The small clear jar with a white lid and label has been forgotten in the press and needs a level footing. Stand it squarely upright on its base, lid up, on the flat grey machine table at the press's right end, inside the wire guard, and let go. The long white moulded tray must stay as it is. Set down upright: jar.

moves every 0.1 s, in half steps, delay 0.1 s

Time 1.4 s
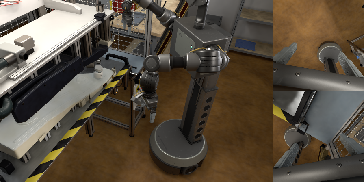C540 R486712695500600500464500593110e502619639 L518713461500600500464500593110e579633463

R500544500e502544501 L500544500e500546500
R500546500e500546500 L500546500e500546500
R500544500e500546500 L500544500e500544500
R500544500e500546500 L500544500e500544500
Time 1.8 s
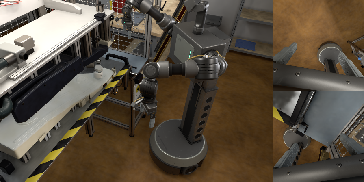C540 R486721695500600500464500593110e502627639 L518722461500600500464500593110e579642463

R500542500e502544501 L500542500e500544500
R500548500e500546500 L500548500e500548500
R500548500e500546500 L500546500e500548500
R500546500e500546500 L502546501e500546500
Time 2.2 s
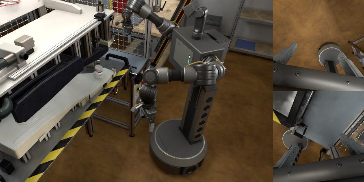C540 R486730695500600500464500593110e502636639 L518731461500600500464500593110e579651463

R500542500e502544501 L500542500e502544501
R502546501e500546500 L502546501e500546500
R502546501e500546500 L500546500e500546500
R500548500e498548499 L500548500e500548500
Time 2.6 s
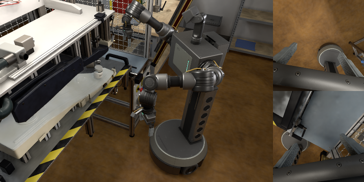C540 R486739695500600500464500593110e502645639 L518740461500600500464500593110e579659463

R500544500e500546500 L500544500e500546500
R500546500e500546500 L500546500e500546500
R500544500e500546500 L500544500e500544500
R500544500e500546500 L500546500e500544500
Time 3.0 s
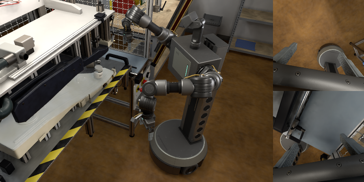C540 R486748695500600500464500593110e502654639 L518749461500600500464500593110e579668463

R500544500e500546500 L500544500e500546500
R500546500e502544501 L500544500e500546500
R500544500e502544501 L500544500e500546500
R502546501e500546500 L502546501e500546500
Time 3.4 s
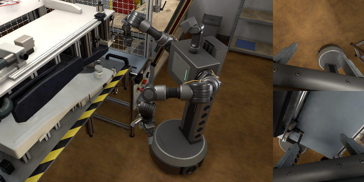C540 R486756695500600500464500593110e502663638 L518757461500600500464500593110e579677463

R502544501e500546500 L502544501e500544500
R500546500e500546500 L500544500e500544500
R500540500e502542501 L500540500e499542502
R500532500e506536500 L500532500e501538504
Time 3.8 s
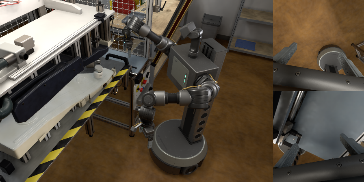C540 R486764695500600500464500593110e502671638 L518765461500600500464500593110e579686463

R500522500e506528500 L502524501e501528502
R500514500e504516499 L500514500e499516502
Re500506500
hold
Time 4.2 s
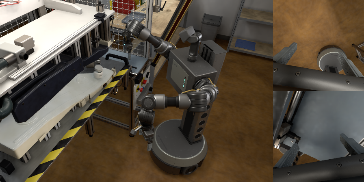C540 R486770695500600500464500593110e503677638 L518771461500600500464500593110e579691464

hold
R496486499496496505500
R491470495493492511500
R483452487489488516500 L502500501
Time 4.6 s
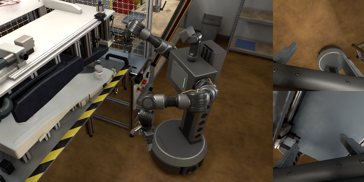C540 R486769694498600499462500593110e504676639 L518771461500600500464500593110e579691464

R479444478487484517500
R470438465484478520500
R466438451481476524500
R461442437479474525500
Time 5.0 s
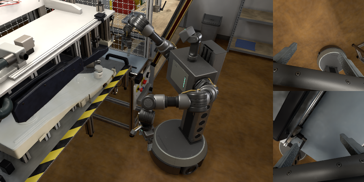C540 R481758690487599489452503587110e511669642 L518771461500600500464500593110e579691464

R459448429479474525500e550456520
R456454419480474526500e553458519
R455462413480474526500e540468511
R454468404480474526500e523484500
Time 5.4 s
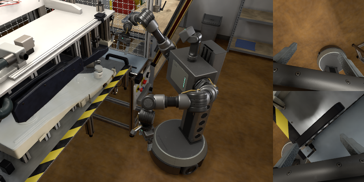C540 R473748676474593473437505577110e520660645 L518771461500600500464500593110e579691464

R450474401480474526500e513492497
R449482399482476526500e517490507
R449486399482476526500e510492509
R451488399482476526500
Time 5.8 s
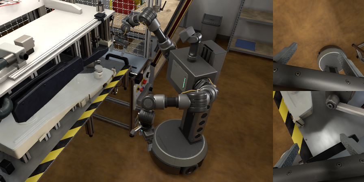C540 R463744657465584458424501565110e524658645 L518771461500600500464500593110e579692464

R450492401482476526500
R448496403480476528500
R449498405480476528500
R452498410478476527500
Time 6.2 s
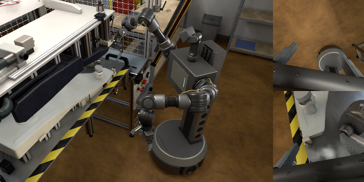C540 R454742638459571442415494552110e522659645 L518771461500600500464500593110e579691464

R454500419479476525500
R457500430480478521500e459528534
R464502442481480517500e466524547
R472500457484486514500e472520542
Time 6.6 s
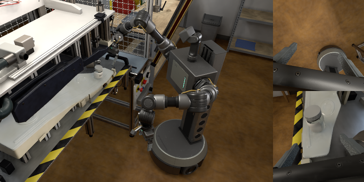C540 R446742624459558429410487541110e514665647 L518771461500600500464500593110e579692464

R481500472489490511500
R490500485494494507500
hold
hold
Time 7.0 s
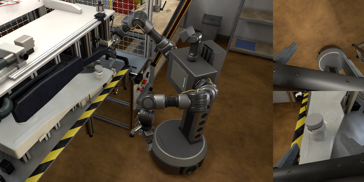C540 R442742617462549421408483535110e509668653 L518771461500600500464500593110e579691464

R499500502
hold
R496504493
R492508477498498499500
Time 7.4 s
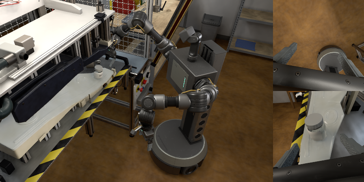C540 R441742617462548421408483535110e509668653 L518771461500600500464500593110e579691464

R486514459498496501500
R480518445498494501500
R478522438499492502500
R476522435
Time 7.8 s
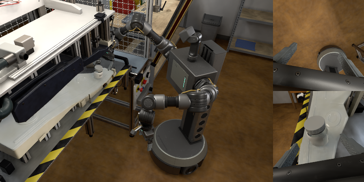C540 R439744611463547420407483533110e507671650 L518771461500600500464500593110e579691464

R478520438498496499500e480532453
R480518445e485530450
R484514458e488524459
R491510473e495514474
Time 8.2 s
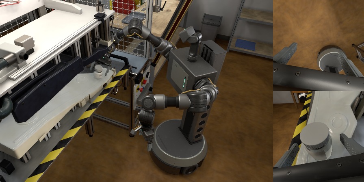C540 R434748598466547419406483530110e502677642 L518771461500600500464500593110e579691464

R496504484
hold
R499500498
hold
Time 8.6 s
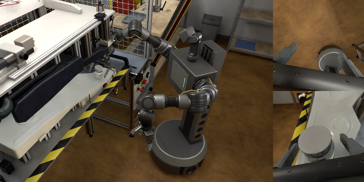C540 R433749595466547418406483530110e502679638 L518771461500600500464500593110e579691464

R500500500500500500460
R499500502500500500460
R501500502500500500460
R500500500500500500460
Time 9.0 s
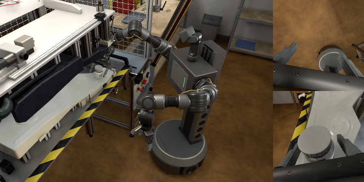C540 R433749595466547418406483530087e502679638 L518771461500600500464500593110e579691464

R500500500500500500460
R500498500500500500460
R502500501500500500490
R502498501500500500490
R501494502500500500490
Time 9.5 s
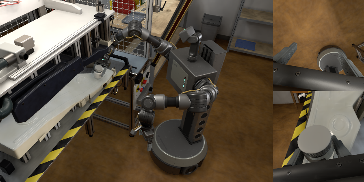C540 R433749595466547418406483530066e502679638 L518771461500600500464500593110e579691464

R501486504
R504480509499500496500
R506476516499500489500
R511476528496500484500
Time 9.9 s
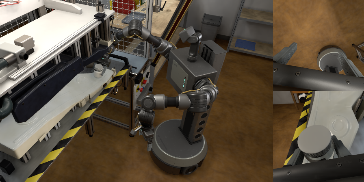C540 R433747596467547418406485530066e502678639 L518771461500600500464500593110e579691464

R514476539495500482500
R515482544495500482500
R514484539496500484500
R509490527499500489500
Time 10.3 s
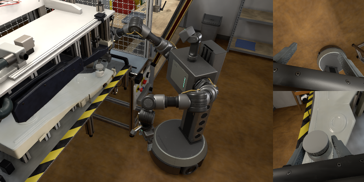C540 R436743603472548417405497530067e503676645 L518771461500600500464500593110e579692464

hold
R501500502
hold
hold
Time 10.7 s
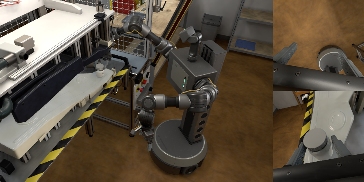C540 R437742606474549417405500530067e503675648 L518771461500600500464500593110e579692464

R500500500500500500540
R500502500500500500540
R500502500500500500540
R500502500500500500540
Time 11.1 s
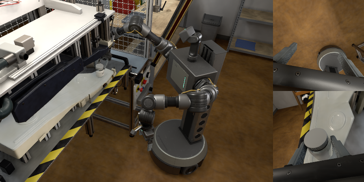C540 R437742606473549417405500530070e503675648 L518771461500600500464500593110e579691464

R502500501500500500532
hold
hold
hold
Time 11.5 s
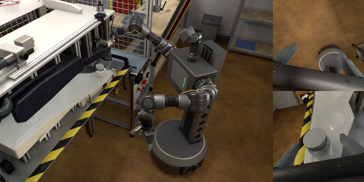C540 R437742606473549417405500530110e503675648 L518771461500600500464500593110e579692464

hold
hold
R499506496501500502500
R498512491504500507500
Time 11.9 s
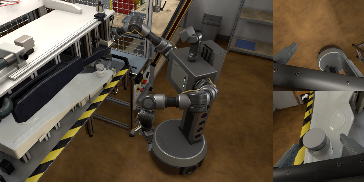C540 R437742606473549417405500530110e503675648 L518771461500600500464500593110e579691464

R496520484507502512500
R495522482508504515500
R495526480507502512500
R495524482504502509500
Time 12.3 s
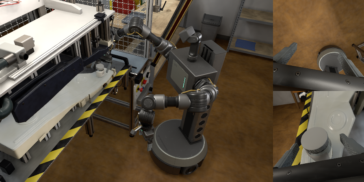C540 R436746603468550419406491531110e504675644 L518771461500600500464500593110e579691464

R495520486
R496514491
R498508493
hold
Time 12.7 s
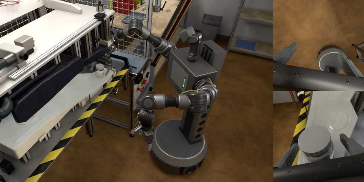C540 R435749600467550420406488532110e503677640 L518771461500600500464500593110e579691464

hold
R501500502502500501460
R501500502502500501460
R500500500500500500460
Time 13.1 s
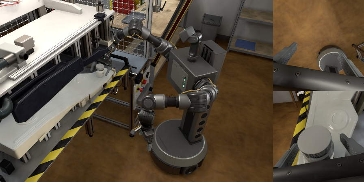C540 R435750600467550420406488532110e503677640 L518771461500600500464500593110e579692464

R500500500500500500460
R500500500500500500460
R500500500500500500460
R500498500500500500490
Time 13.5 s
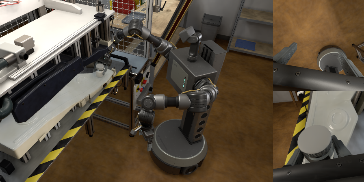C540 R435750600467550420406488532067e503677639 L518771461500600500464500593110e579692464

R500498500500500500490
R502498501500500500490
R503490503499500498500
R504478509497500497500
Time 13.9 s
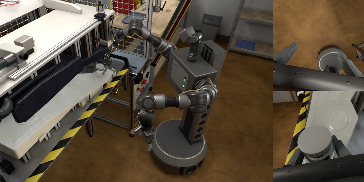C540 R435750600467550420406488532067e503677639 L518771461500600500464500593110e579692464

R510468525494500490500
R516466540492500485500
R516470546492500485500
R514480541493498488500e504488553
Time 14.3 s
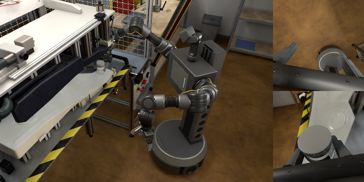C540 R437744605470549418406496532067e504675644 L518771461500600500464500593110e579692464

R510488525e503492540
hold
hold
hold
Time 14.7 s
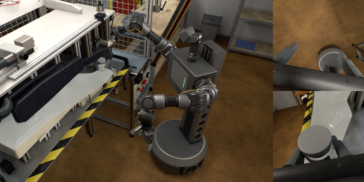C540 R439742610472548417405500532067e504673651 L518771461500600500464500593110e579692464

R500500500
R501500511500504500500
R501496525500512500500
R505492543500518500500
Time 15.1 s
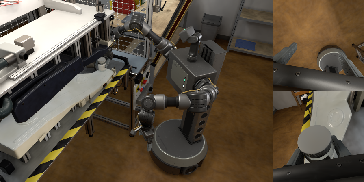C540 R439742610471549417406500533067e505673652 L518771461500600500464500593110e579692464

R509488558500524500500
R515486575500530500500
R519482588500536500500
R525480596500538500500
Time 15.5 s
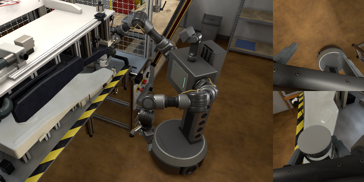C540 R441740622457548423413500549067e510668654 L518771461500600500464500593110e579692464

R529478599500540500500
R533478598501540498500
R535480599502540499500
R537482599502540499500
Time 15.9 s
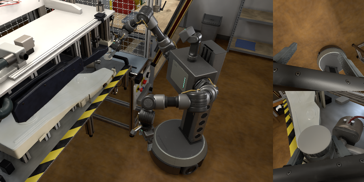C540 R447736641439548437429501570067e519660657 L518771461500600500464500593110e579692464

R537486599502540501500e551468518
R535492601500540500500e546474521
R533500600500540500500e536480518
R527508599500540500500e523490515
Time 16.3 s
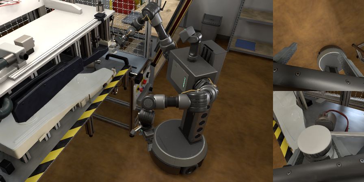C540 R454733660425549456450500586067e529654660 L518771461500600500464500593110e579691464

R521518597500542500500e505498512
R513530595500542500500e475512501
R508540593501540498500e456524500
R502552592501540498500e447530510
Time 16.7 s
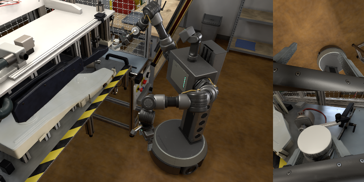C540 R458736677416548475471500596067e531653663 L518771461500600500464500593110e579692464

R498562591500540500500e444536524
R496572588502542501500e436546528
R495580586502542501500e429556526
R496588582500540500500e423568524
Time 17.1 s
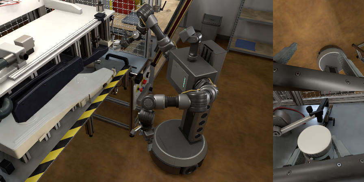C540 R458748694413549498498500600067e520660667 L518771461500600500464500593110e579692464

R498594576500540500500e419580521
R502594569500536500500e421584516
R503586557502530501500e429582509
R507580543500524500500
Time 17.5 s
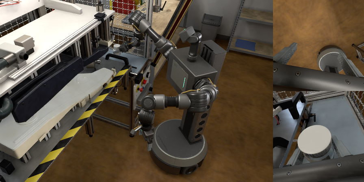C540 R457765709415549520523500597067e505674671 L518771461500600500464500593110e579691464

R505568528500516500500
R503554518500510500500
R504538509
R503522503500502500500
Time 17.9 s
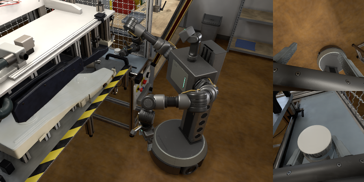C540 R458780716418549531535500594067e495687673 L518771461500600500464500593110e579691464

R502510501
hold
hold
hold
hold
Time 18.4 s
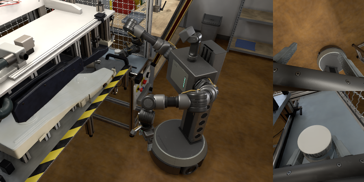C540 R459782716419549531536500593067e494690675 L518771461500600500464500593110e579691464

R500502500
R500506500
R500510500
R500510500
R500510500
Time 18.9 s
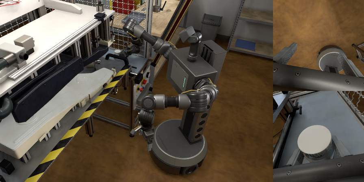C540 R458783716419549531536500593067e494691675 L518771461500600500464500593110e579691464

R500508500
R501508498
R500500500
hold
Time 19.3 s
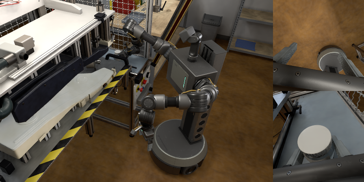C540 R458784716418548531536500593067e493692676 L518771461500600500464500593110e579691464

hold
hold
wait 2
R500500500500500500516
hold
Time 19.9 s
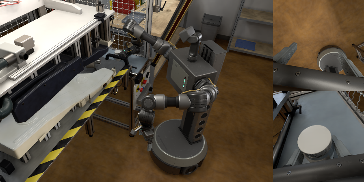C540 R458784716419549531536500593067e493692675 L518771461500600500464500593110e579691464

hold
hold
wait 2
R504490499
R511472497
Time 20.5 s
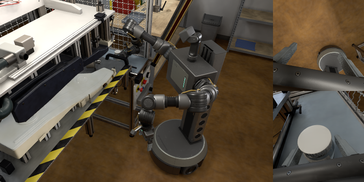C540 R458784716419549531536500593083e493692675 L518771461500600500464500593110e579691464

R517448492500500500527
R521428491
R524412490
R523398492
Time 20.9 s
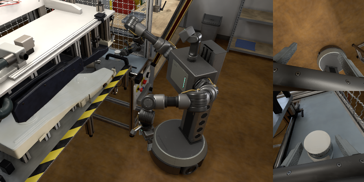C540 R461776715419549531536500593094e498684674 L518771461500600500464500593110e579691464

R523396492e562416432
R519402493e562428432
R514420494e553446442
R509438498e540462451
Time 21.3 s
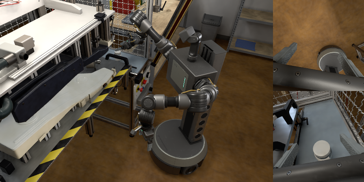C540 R465756713418549531536500593110e509668663 L518771461500600500464500593110e579691464

R506460500
hold
hold
hold
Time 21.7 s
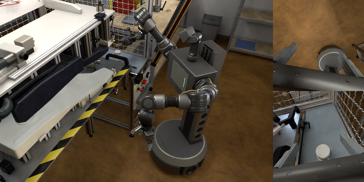C540 R467747713419549531536500593110e515663656 L518771461500600500464500593110e579692464

hold
hold
hold
R500498500
